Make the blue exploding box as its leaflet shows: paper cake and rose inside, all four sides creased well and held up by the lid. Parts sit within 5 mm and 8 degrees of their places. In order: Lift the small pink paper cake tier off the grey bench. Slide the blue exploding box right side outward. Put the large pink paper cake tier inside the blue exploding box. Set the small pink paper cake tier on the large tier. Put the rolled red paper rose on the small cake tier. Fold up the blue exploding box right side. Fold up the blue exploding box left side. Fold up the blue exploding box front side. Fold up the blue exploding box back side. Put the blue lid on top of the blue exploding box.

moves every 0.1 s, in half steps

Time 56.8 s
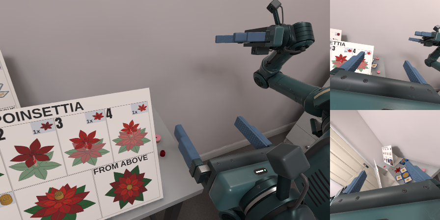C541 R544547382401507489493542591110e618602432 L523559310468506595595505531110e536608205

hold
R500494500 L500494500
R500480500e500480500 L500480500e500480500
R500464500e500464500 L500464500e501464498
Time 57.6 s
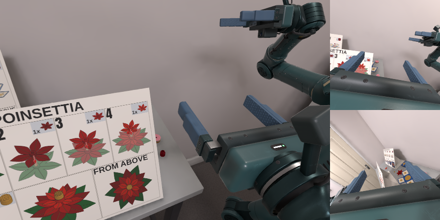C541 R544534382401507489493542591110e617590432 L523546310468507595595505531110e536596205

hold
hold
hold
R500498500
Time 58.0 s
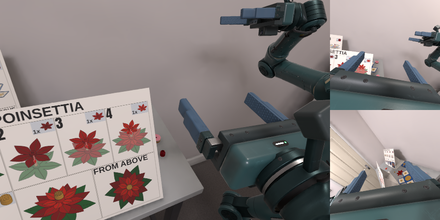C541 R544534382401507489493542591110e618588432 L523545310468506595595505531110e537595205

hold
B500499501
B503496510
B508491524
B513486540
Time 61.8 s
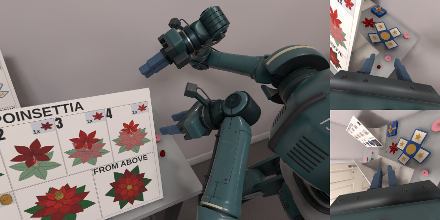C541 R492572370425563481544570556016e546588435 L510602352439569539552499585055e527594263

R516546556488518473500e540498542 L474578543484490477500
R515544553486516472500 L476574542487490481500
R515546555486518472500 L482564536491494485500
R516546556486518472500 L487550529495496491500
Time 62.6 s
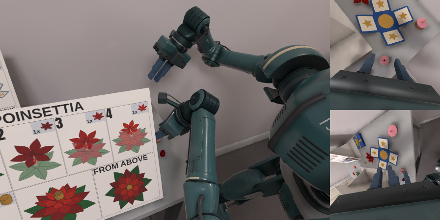C541 R498590392448584482578555530016e561591448 L504623364449582526545500589055e528598277

R502508510498504495500
hold
R500500500
hold
L500500500500500500497
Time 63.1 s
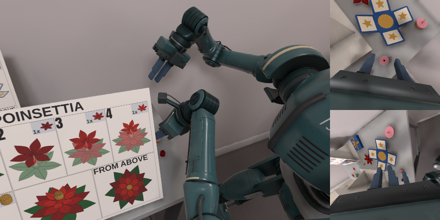C541 R498591393450585482580553528016e562591449 L504623364449582526545500589055e528598277

L499508502500500500496
L498518504
L498528504500500500497
L498532504
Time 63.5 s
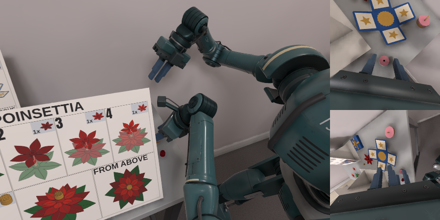C541 R498591393450585483580553528016e562591449 L503628365449582526545500589048e529600277

L499528502500500500497
L500518500
L500508500500500500497
hold
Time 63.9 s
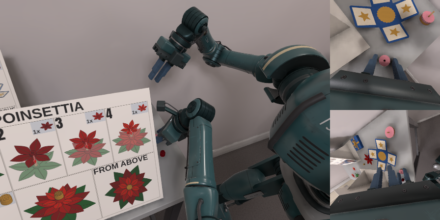C541 R498591393450585483580553528016e562591449 L503631365449582526545500589042e529602277

L500500500500500500497
hold
L500500500500500500497
hold
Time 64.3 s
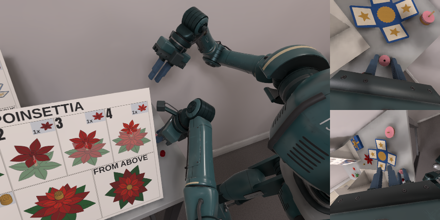C541 R498591393450585483580553528016e562591449 L503631365449582526545500589036e529602277

L500500500500500500497
hold
L500500500500500500497
hold
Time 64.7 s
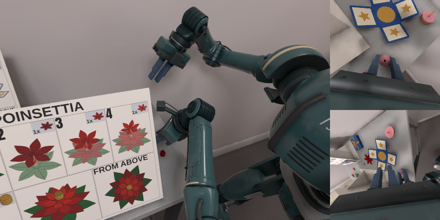C541 R498591393450585483580553528016e562591449 L503631365449582526545500589029e529602277

L500500500500500500497
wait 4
R499506497500502500500 L500488500
R497514492500504500500 L501474498
R492532483500508500500 L505456494
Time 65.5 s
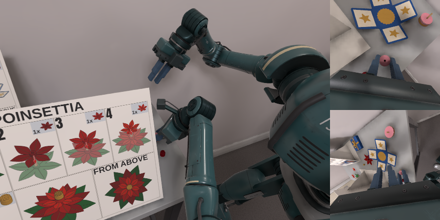C541 R498592392450585483580553527016e562592448 L503629365449582526545500589029e529601277

R490550474500514500500 L511444485
R488564464500518500500 L521446468
R487570461500522500500 L533458451e489474462
R485572460500522500500 L543474438e489472447
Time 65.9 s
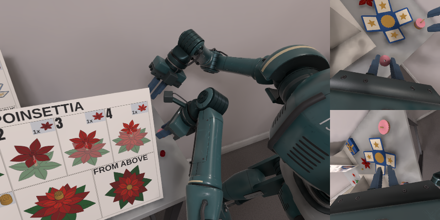C541 R495606385448585490583553516016e559598444 L508618358449582526545500589029e527596272

R488566464500520500500 L549486432e495480443
R491550472500514500500 L549492430e498476442
R495530482499508502500 L547494436e500480443
R497514492500504500500 L536496450499500497500e503488460
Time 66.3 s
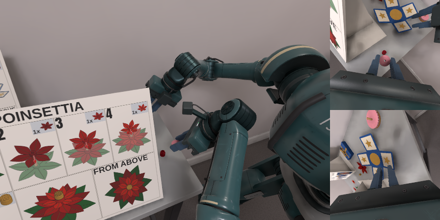C541 R493617379447585496585553506016e557604439 L519615344448581526545500589029e526591260

L523500469
R500500500500500500500 L511500485
hold
hold
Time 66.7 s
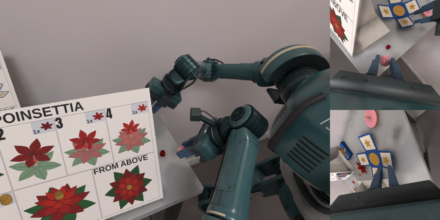C541 R493617379447585496585553506016e557604438 L522614340449582526545500589029e527590256

R499500502
R499504502
R500522500500502500500
R498544499
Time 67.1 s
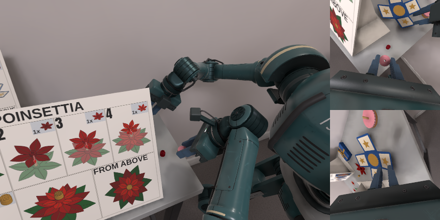C541 R493621379447585497585553505016e557605438 L522614340449582526545500589029e527590257

R498552499500502500500
R498552499500502500500
R498542499
R498530499
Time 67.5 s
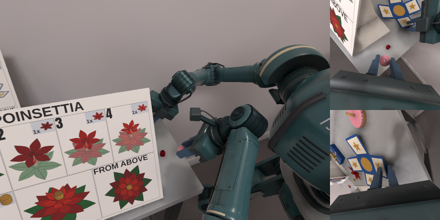C541 R492631379447585497585553504016e561609439 L522614340449582526545500589029e527590257

R492516499
R485506500
R480504500
R478502499
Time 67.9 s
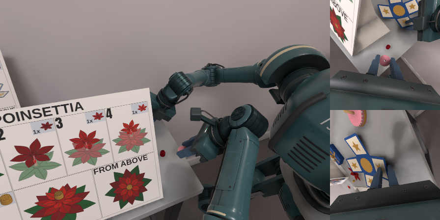C541 R490632379447585497585553504016e560610438 L522614340449582526545500589029e527590257

R483494499
R487486499
R491472500
R491466500 L500500500
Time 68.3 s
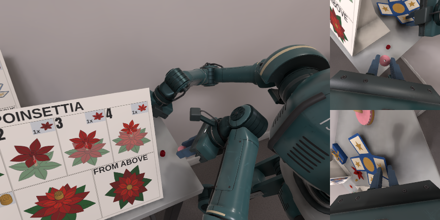C541 R487627378447585497585553504016e558609436 L522615340449582526545500589029e527590257

R491470500
R491474500
hold
R498496499
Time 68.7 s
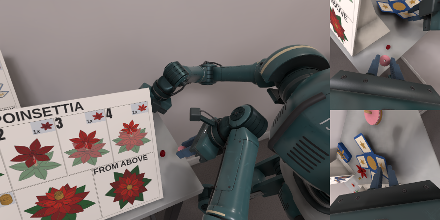C541 R486623378447585497585553504016e555607435 L522615340449582526545500589029e527591257

hold
R500500500500502500497
hold
R500500500500500500497
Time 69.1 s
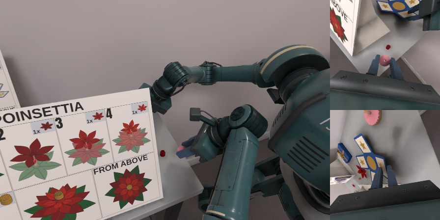C541 R486623378447585498585553503012e555607435 L522615340449582526545500589029e527591257

R500500500500500500497
hold
R500500500500500500497
hold
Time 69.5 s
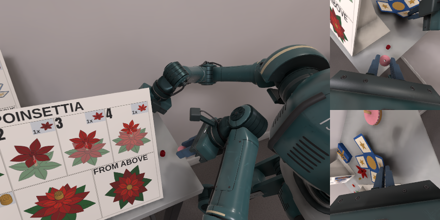C541 R486623378447585498585553503004e555607435 L522615340449582526545500589029e527591257

R500500500500500500497
hold
hold
hold
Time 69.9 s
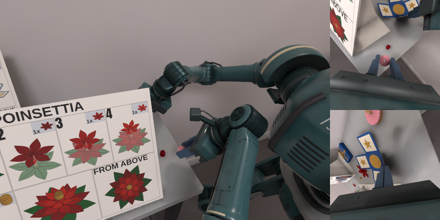C541 R485623378446584498584554503000e555607435 L522615340449582526545500589029e527591257

hold
R509504500
R517502501
R529502504501498498500
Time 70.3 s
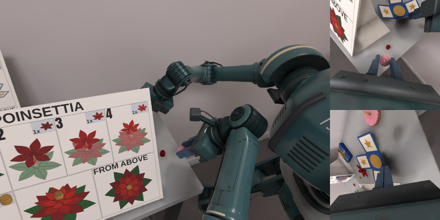C541 R488622379446584498584554504000e556607436 L522615340449582526545500589029e527591257

R541502507501494498500
R544504514500488496500
R545504518500480496500
R544504520501476498500
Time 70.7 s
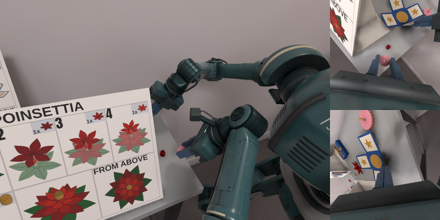C541 R497622382447584492583554513000e563606442 L522615340449582526545500589029e527591257

R543504522501474498500
R540504523500472496500
R539504525500472496500
R541506525501470498500
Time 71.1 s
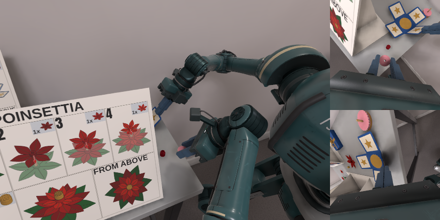C541 R505622387450584481579554530000e575600452 L522615340449582526545500589029e527591256

R542506528501470498500
R539504531500470496500
R532504530502472496500
R523504526501480498500
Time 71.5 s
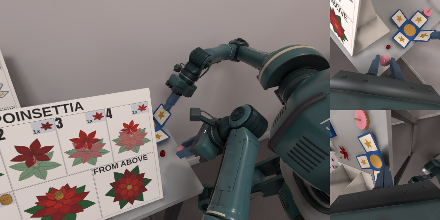C541 R512622393454584471571554546000e589588460 L522615340449582526545500589029e527591256

R517504516501488498500
R508504510502494496500
hold
hold
hold
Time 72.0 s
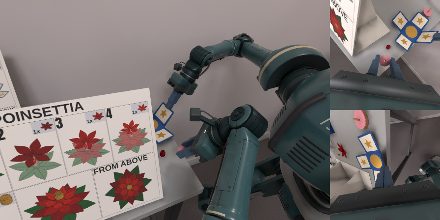C541 R513622394456584469569554548000e593583462 L522615340449582526545500589029e527591257

R502506501501500498516
hold
hold
hold
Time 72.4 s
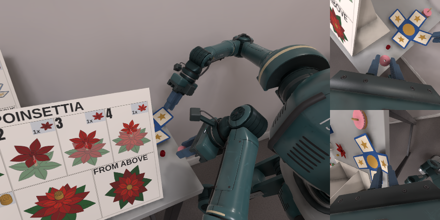C541 R514623394456585470569553549016e593584462 L522615340449582526545500589029e527591257

hold
R502504501
R502510501
R502516501
R503520503
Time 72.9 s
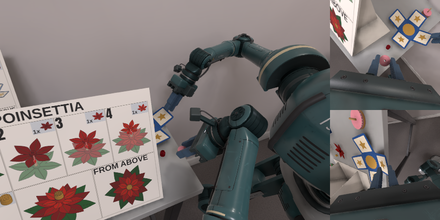C541 R514625394457585470570553549016e593584462 L522615340449582526545500589029e527591257

R506522505
R510522507
R516520509
R518512513
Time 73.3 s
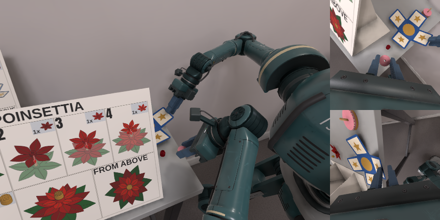C541 R516629396456585470569553549016e596580463 L522615340449582526545500589029e527591257

R522500514
R518484513
R511468509
R497456507503498499540
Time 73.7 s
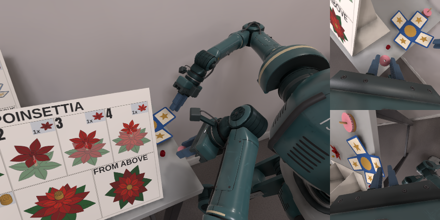C541 R520626399456585470569553549016e601570463 L522615340449582526545500589029e527591257

R483454508509498500540
R466466511517496501540
R451480515528496502540e429602483
R443492518535496501500e411596473
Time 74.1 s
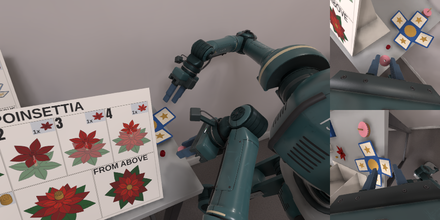C541 R513619401457588479568547557047e592583462 L522615340449582526545500589029e527590257

R442498517537494501500
R442500517539494502500
R442498517539496502500
R442498517539496502500
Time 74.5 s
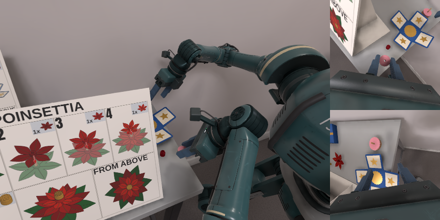C541 R501618405456590503565529570069e574595454 L522615340449582526545500589029e527591257

R442500517539494502500
R441500519537494501500
R443500518535494501500
R447502515530496501500
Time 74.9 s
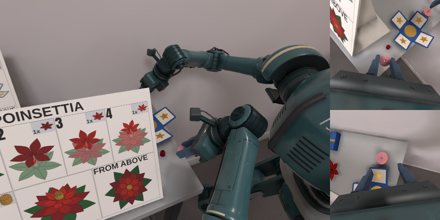C541 R488618409456586525561509578069e561596446 L522615340449582526545500589029e527591257

R452508513523496502500
R465512510514498502500
R478512505
R488508501
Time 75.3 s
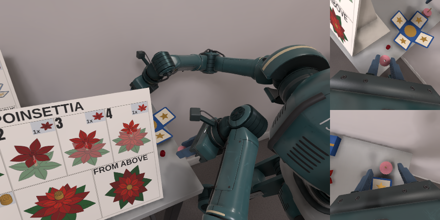C541 R480620411455582534560500580069e556597442 L522615340449582526545500589029e527591257

hold
hold
R500500500
hold
R499504502500500500497
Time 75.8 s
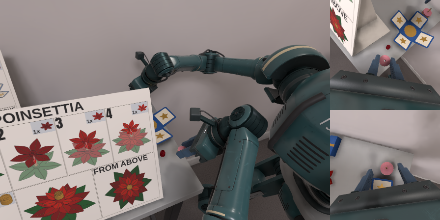C541 R479621411454582534560500580069e556597442 L522615340449582526545500589029e527591257

R497510503500500500496
R493520506
R490530508500500500497
R490536508
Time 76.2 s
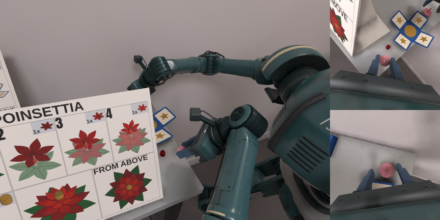C541 R478626412455582534560500580062e557598442 L522615340449582526545500589029e527591257

R493534506500500500497
R497530501
R500522500500498500497
R500512500
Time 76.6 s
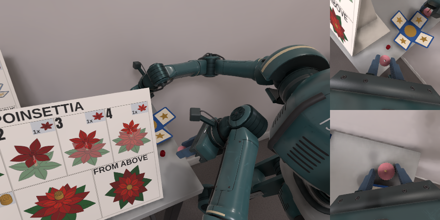C541 R477632413454582534560500580056e558600442 L522615340449582526545500589029e527591257

hold
R500502500
R500500500500500500497
hold
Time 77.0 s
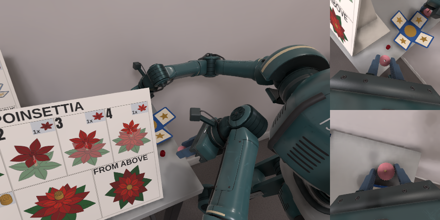C541 R477632413454582534560500580053e558601442 L522615340449582526545500589029e527591257

R500500500500500500497
hold
R500500500500500500497
hold
